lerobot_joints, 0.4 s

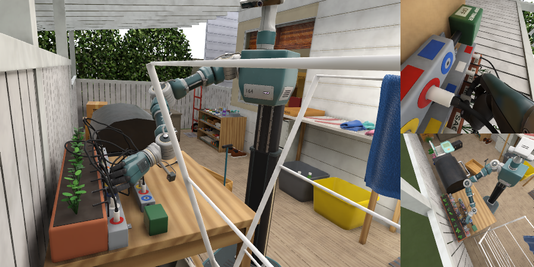R joints 63 30 -97 79 -13 -55 33, 709 -132 75, 66 -62 -43, 69 72 2, 2, tips 18 34 106, 19 57 108, 7 45 62, -10 43 56, -22 42 51. Torso joints 811. Base. Camera 1053 484 421, -76 -61 -25, -64 77 6
{"j1.pos": 62.5, "j2.pos": 29.8, "j3.pos": -96.7, "j4.pos": 79.1, "j5.pos": -13.5, "j6.pos": -54.5, "j7.pos": 32.6, "grip.pos": 2, "thumb_x.pos": 17.8, "thumb_y.pos": 34.2, "thumb_z.pos": 106.0, "index_x.pos": 19.3, "index_y.pos": 57.3, "index_z.pos": 108.1, "middle_x.pos": 6.5, "middle_y.pos": 44.9, "middle_z.pos": 62.5, "ring_x.pos": -9.7, "ring_y.pos": 43.1, "ring_z.pos": 55.5, "little_x.pos": -22.0, "little_y.pos": 41.9, "little_z.pos": 50.6, "t1.pos": 810.7, "forward.pos": 0.0, "left.pos": 0.0, "turn_left.pos": 0.0}

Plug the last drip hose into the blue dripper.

{"j1.pos": 61.7, "j2.pos": 29.4, "j3.pos": -96.7, "j4.pos": 77.9, "j5.pos": -14.4, "j6.pos": -53.9, "j7.pos": 33.3, "grip.pos": 0, "thumb_x.pos": 18.3, "thumb_y.pos": 46.3, "thumb_z.pos": 100.0, "index_x.pos": 20.3, "index_y.pos": 46.3, "index_z.pos": 101.1, "middle_x.pos": 6.5, "middle_y.pos": 44.8, "middle_z.pos": 62.7, "ring_x.pos": -9.8, "ring_y.pos": 42.6, "ring_z.pos": 55.7, "little_x.pos": -21.4, "little_y.pos": 41.1, "little_z.pos": 51.3, "t1.pos": 810.6, "forward.pos": 0.0, "left.pos": 0.0, "turn_left.pos": 0.0}
